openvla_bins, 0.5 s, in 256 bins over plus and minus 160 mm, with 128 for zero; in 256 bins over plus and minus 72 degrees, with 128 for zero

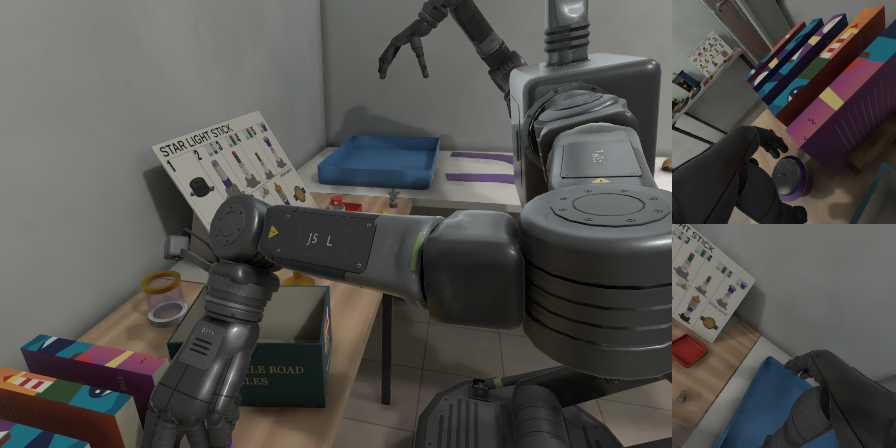R 185 -409 1144, 4 92 39, -96 -8 28, 96, tips 15 -12 123, 21 106 124, 4 106 125, -13 107 122, -28 104 102. L -137 225 430, 3 92 39, 45 -36 81, 72, tips 15 -3 124, 24 -90 125, 6 -90 125, -10 -40 66, -22 -39 59. Base. Camera 415, -3 -92 -39

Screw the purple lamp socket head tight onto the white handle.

128 128 128 128 128 128 255 128 128 128 128 128 128 128 128 128 128 128 128 128 128 128 128 128 128 128 128 128 161 128 124 128 128 133 128 128 133 128 128 128 128 128 128 128 128 128 128
